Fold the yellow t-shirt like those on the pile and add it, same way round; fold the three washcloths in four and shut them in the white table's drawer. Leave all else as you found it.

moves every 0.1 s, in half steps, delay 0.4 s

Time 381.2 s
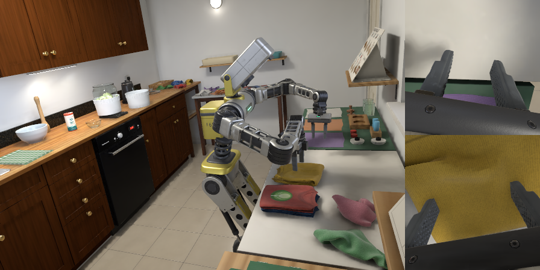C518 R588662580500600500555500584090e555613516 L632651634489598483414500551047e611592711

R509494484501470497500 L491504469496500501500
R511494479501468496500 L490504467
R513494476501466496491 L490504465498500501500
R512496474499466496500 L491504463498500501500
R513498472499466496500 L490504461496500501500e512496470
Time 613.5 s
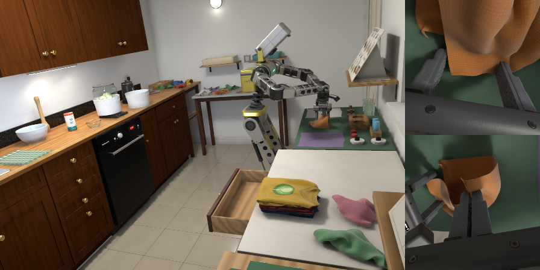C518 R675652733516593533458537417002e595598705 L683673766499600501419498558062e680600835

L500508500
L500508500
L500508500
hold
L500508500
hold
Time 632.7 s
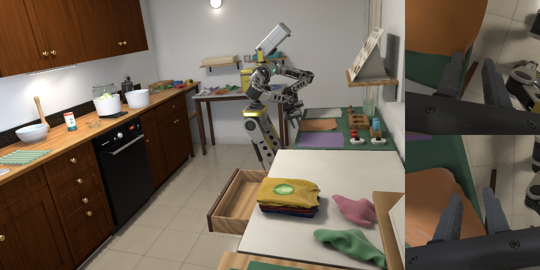C518 R634671748530594515409524534026e561592704 L651671794518596479409525534025e689608859

R505490496499500503500
hold
R500500500
R502500499 L502502499
R510500494499500503500e511496496 L512500497
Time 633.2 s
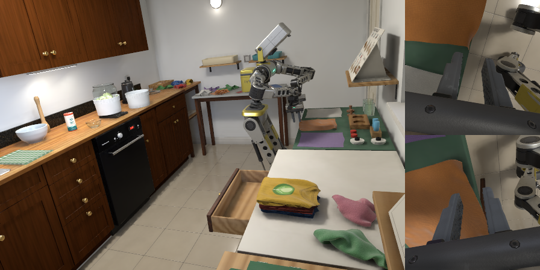C518 R634660746514598513407509536026e565591703 L652660796504599484407509535025e692601863

R522500489497500503513e525504497 L521500494503500501513
R531500485495500504500 L533500491504500500500
R534502482495500504511 L539502489504500500525
R540502477493500505500 L544502487505500502500
R546504475494500507513 L550504486507500501513
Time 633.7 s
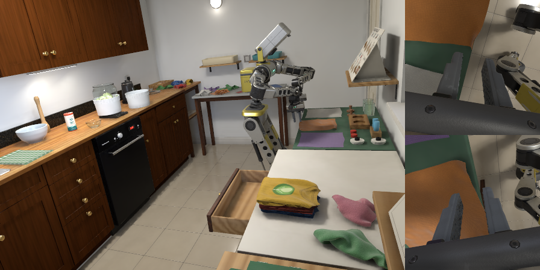C518 R636660745513598512407508535027e566591703 L654660795504599485407509535025e692601863

R552504475492500507500 L556504484507500501500
R552506475492500507500 L556506484507500501500
R547512477492500507500 L550512486507500501500
R541518479494502507500 L545518488507500501500
R535524484493500505500 L537524490507500501500
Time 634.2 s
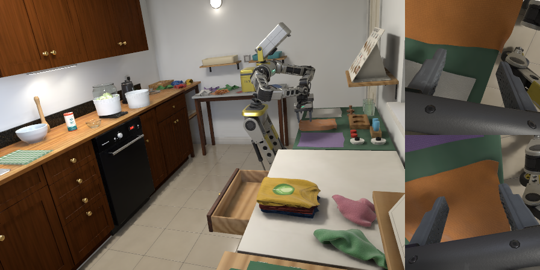C518 R646661739508599507406505535064e577596703 L666661792502600491406505535063e693599863

R530526488495500504503 L530528490507500501503
R522524491497500503500 L523526493
R516520491497500503500 L516520496503500501500
R507512497 L508512499502500499500
R502504499 L504504500
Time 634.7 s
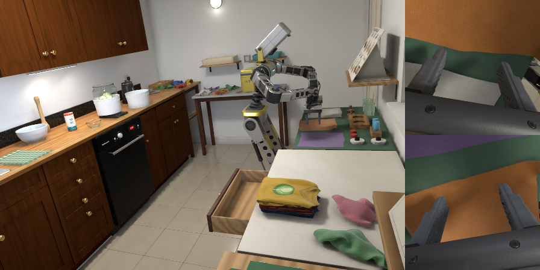C518 R658665734501600501406501535064e590602705 L678665788500600498406501535063e692599860

hold
hold
hold
hold
R501512497 L497510497
R502522495 L493522494
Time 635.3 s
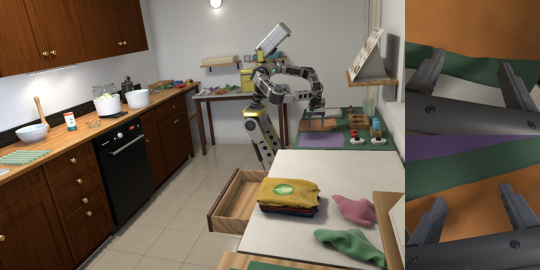C518 R661669732499600500406500535067e594604706 L681669787500600500406500535066e691601858

R502522495501500497500 L494524496
R501516497 L499516498
R499510498500500500500 L500508500
hold
hold
L500500500
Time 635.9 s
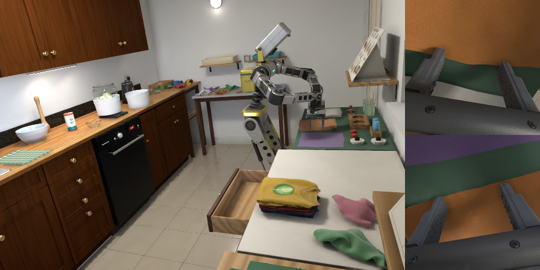C518 R661673731501600500406500535067e594605707 L681673786500600500406500535066e690603857

hold
R501502502 L500504500
R501506502 L500506500
R500508500 L500506500
R500508500 L500506500
R500508500 L500508500
R500508500500500500497 L500508500500500500497
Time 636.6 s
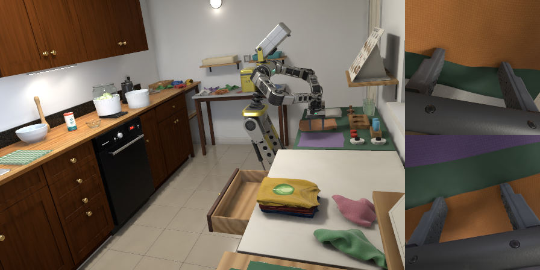C518 R661674732500600500406500535067e594606707 L681674786500600500406500535066e690604857

R500508500500500500496
hold
R500508500500500500503
hold
hold
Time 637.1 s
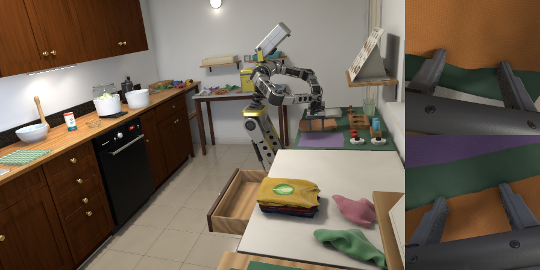C518 R661675732500600500406500535063e594606707 L680675786500600500406500535064e689604856

L500508500500500500503
hold
hold
R500508500500500500494 L500508500502500499494
R502508499 L504508499
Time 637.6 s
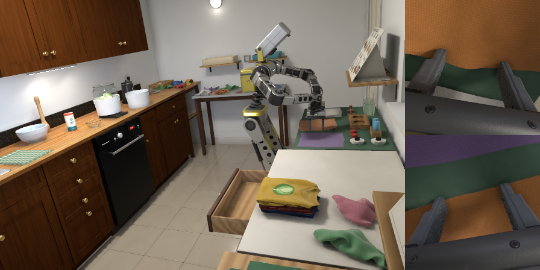C518 R661675732500600500406500535066e595606707 L680675786500600500406500535064e689604856

R506508498500500500494 L506508498500500500492
R507506497 L508506499
R509506496500500500494 L510506498500500500494
R510506494 L512506497
R509506494499500498494 L512506497500498500494
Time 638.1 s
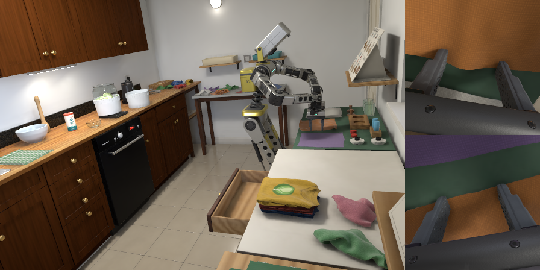C518 R661675732500600500406500535055e595606707 L681675786500600500407500536054e689604856

R509506496 L512508497
R509506496500502500494 L510506498502500499495
R511506496 L512508497
R510506494499500498495 L512508497500500500494
R511506496 L512508497
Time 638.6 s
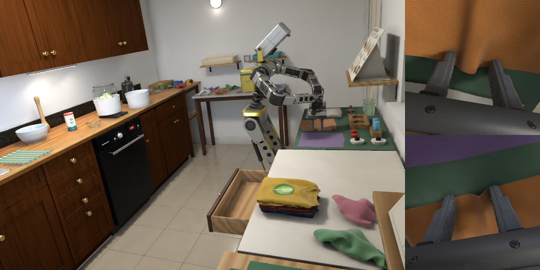C518 R663675731500600500406500535042e596607708 L682675786500600500406500535041e689604856

R509506496500500500494 L510506498500500500495
R511506496 L512508497
R510506494499500498494 L512508497502500499494
R509508494 L512506497
R509508494500500500494 L510506498500500500494
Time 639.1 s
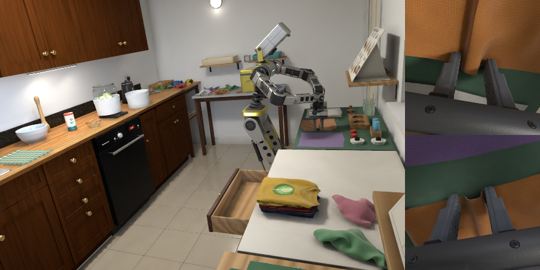C518 R665675730500600500406500535025e597607708 L684675785500600499406500535025e689604855

R510508494 L512508497
R511508496499500498493 L512508497499498498493
R511508496499500498493 L514506497501498497493
R513508495500500500494 L514506497502500499495
R511506496500502500494 L510508498500500500494
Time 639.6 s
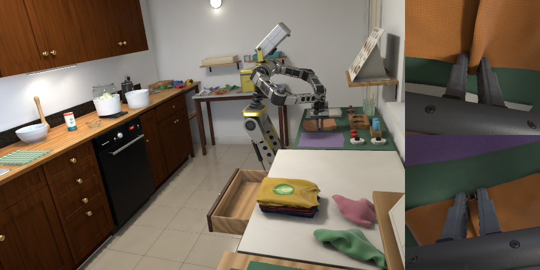C518 R666675730500600501406500535014e598607709 L685675784499600500407499536013e689604855

R505506496499502498495 L506508500500500500495
R503508497499500498500 L506506500
hold
hold
hold
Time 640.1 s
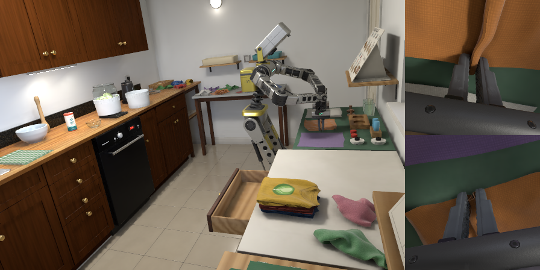C518 R668675729500600500406500535010e600607709 L687675784500600500406500535010e689604854

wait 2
L504500500500500496500
L504494500500498494510
L498492501
L493494503499500498511
L488498503
L488502503
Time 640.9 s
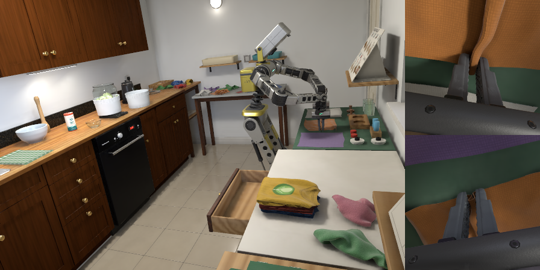C518 R668675729500600500406500535010e600607709 L687675784500600500406500535010e689604854

L492504501
L497506499
hold
hold
hold
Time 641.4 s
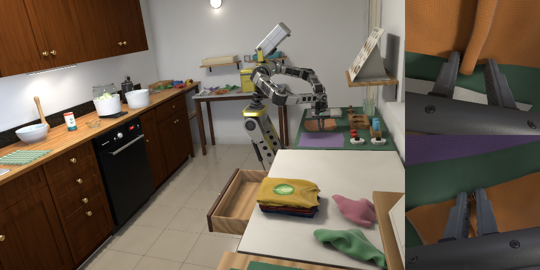C518 R668675729500600500406500535010e600607709 L685673784503600499406503535031e689603855

L499502498
hold
L502504499
L502508499
L502510499
L500510500
hold
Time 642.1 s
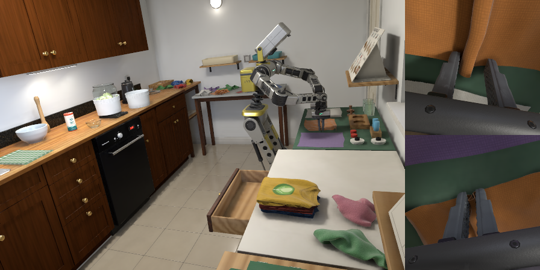C518 R668675729500600500406500535010e600607709 L685674784503600499406503535031e689604855

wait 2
L502508499500500500496
L504508499
L507508497500500500495
L509508496
L510508498501498497494
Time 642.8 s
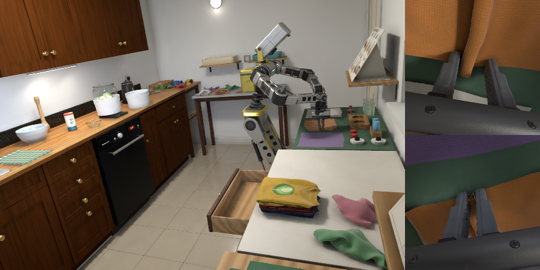C518 R668675729500600500406500535010e600607709 L685674784502600499406503535031e689604855

L512508497
L512508497499500498495
L512508497499500498500
L513508499499498498493
L514508498501498497493
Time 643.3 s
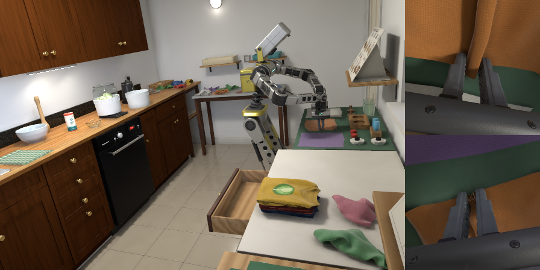C518 R668675729500600500406500535010e600608709 L685675784501600499406501535018e689604854

L513508499501500497495
hold
hold
hold
L504506500
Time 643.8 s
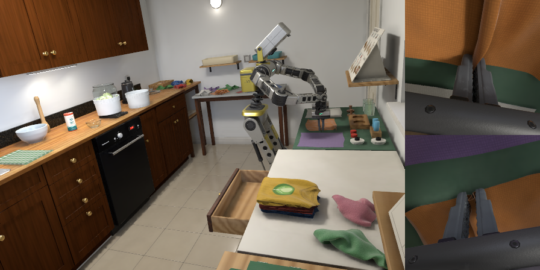C518 R668675729500600500406500535010e600608709 L687675783502600499406502535003e689604854

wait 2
R503502497 L504502500
R503496497 L504496500
R503492497 L504490500500498500500
R500486500 L503486501
R500484500 L500486500501500502500
R502484499 L502486499
R502484499 L502484499
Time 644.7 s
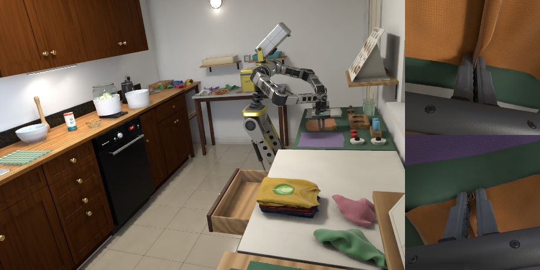C518 R668674729500600500406500535010e600607709 L688674783503600500406503535002e689604854

R502484499 L502482499
R502482499 L502482499
R504480499 L502480499501500502500
R504478500 L504478499
R504476500 L504476499
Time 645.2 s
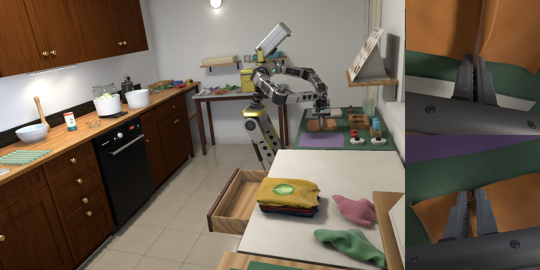C518 R669670729500600500406500535010e600606708 L688670783502600500406502535002e689602854

R504474499 L504474499
R506472498499500498500 L506472498499500498500
R507470497496500495500 L507470497499500496500
R509466496497502493500 L507466497498500494500
R511464496497500493500 L509464496497500493500
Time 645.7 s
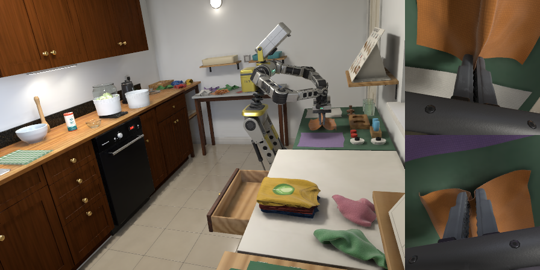C518 R669665728500600500406500535010e600604708 L689665783501600500406501535002e690599854

R511462496497500493500 L513462495496500491500
R515462494497500493500 L515462494496500491500
R517464495496500491500 L519462493498500490500
R521466494496500489500 L523468493498500490500
R526470490496500489500 L527470491496500489500e504474499
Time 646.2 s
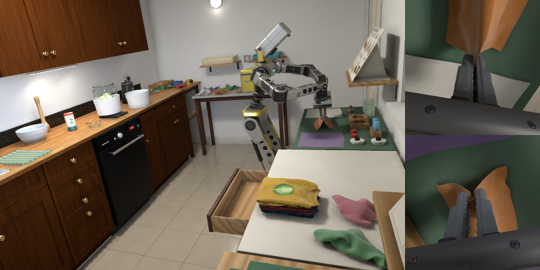C518 R672656728505600498407506535010e600601707 L691655782505600498406505535002e692595855

R536474488496500484500 L536474488494500485500
R543476485495500483500 L543476485493500481500
R537482485493500481500e504490499 L538484487493500481500
R527494491494500481500 L524494490494500481500
R507518497497500482500 L507518497494500481500
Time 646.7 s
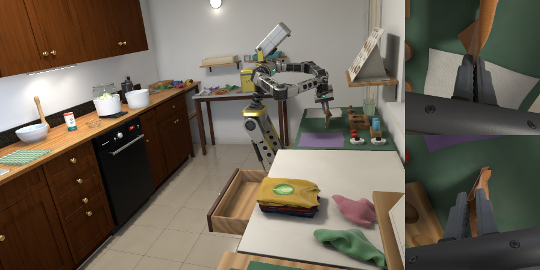C518 R677646726514599494407515535010e601599706 L696646780514599495407515534002e693589854

R492540501500498485500 L494538500493500483500
R485548506501498487500 L485548506494500485500
R481544507499498487500 L481546507495500487500
R477540507499498487500 L475540508495500487500
R473536509502498488500 L471534509495500487500
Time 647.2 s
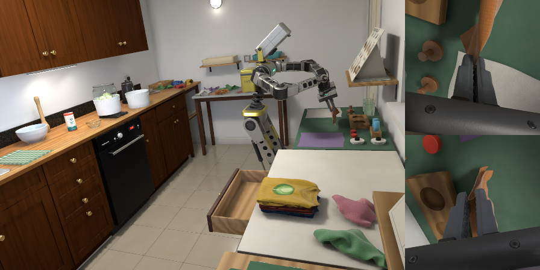C518 R685644723530595489412532534010e600598706 L704644777531594489411533533002e693587855

R470532512503498490500 L470532512497500488500
R470530512503498490500 L472530511497500488500
R472528511501498491500 L471530509496500489500
R473526509501498491500 L473526509496500489500
R476524510501498493500 L475524508496500491500e495512493
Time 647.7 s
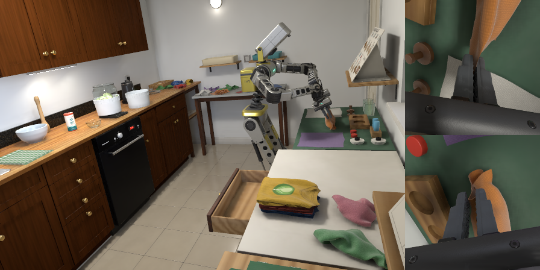C518 R679655725542590490415543532010e589602705 L699655779543589484417546531002e692593856

R475524508501498493500 L476524510498500490500
R475522508501498493500 L478522509498500490500
R478520509501498493500 L478518509497500493500
R480516508 L477516507497500493500
R481514507500498496500 L481516506497500493500
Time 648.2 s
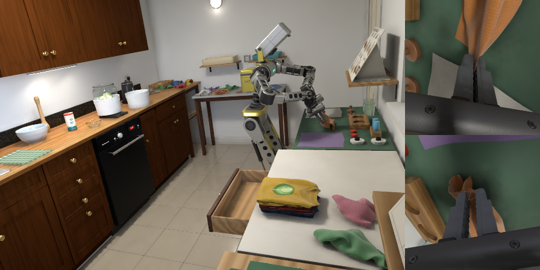C518 R672663728549587492419549531010e579602704 L691663782552583481422555529002e691598856

R483514505500498496500 L483514505497500493500
R483512505500500496500 L483510507498500494500
R483510507500500496500 L483508507498500494500
R483508507500498496500 L485508506
R485508506500498496500 L485508506499500496500
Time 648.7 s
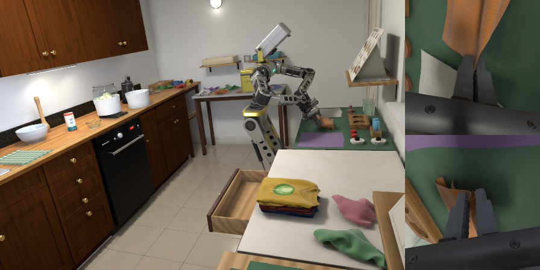C518 R666668730554584494421554530010e573602704 L685668784558579479426562527002e689603854

R487506505 L487508505500500496500
R489506504501498497500 L489506504500500496500
R488506503 L489506504499500496500
R488506503501500497500 L489506504499500496500
R489504504501500497500 L491504504
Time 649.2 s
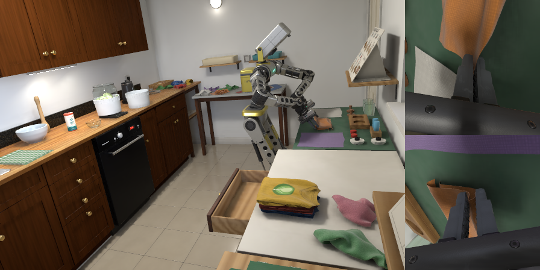C518 R662671731558581494423557529010e569601705 L681670786561575477429566526002e688606853

L494502500499500498500
hold
L500500500
hold
hold
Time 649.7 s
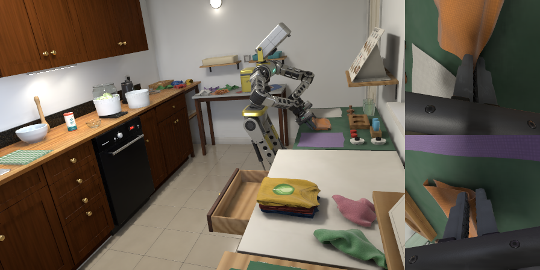C518 R658672733560580496424559529010e566600705 L678672787564573477431568526002e687608852

R496500501 L496498501
R493498503502498499500 L493498503
R491496504 L490496502501500502500
R489496504504498499500 L488496503
R485496506504498500500 L484494504501502502500
R481496506504496500500 L480494508501502504500e501496497
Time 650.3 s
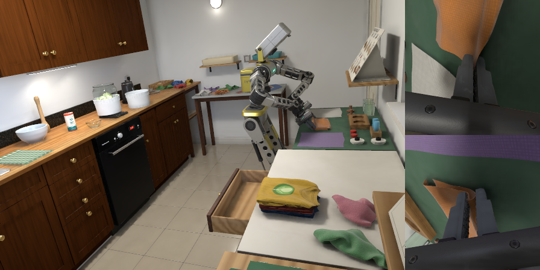C518 R658672733560580496424559529010e566600705 L677672787564573477432568525002e686608852

R477496507506496500500 L478496509501500504500e501496497
R476498510506496500500 L475498508
R474500510506496500500 L473500509501500502500
R474500510506496500500 L476500510501500502500
R476500510506496500500 L478500509501500502500
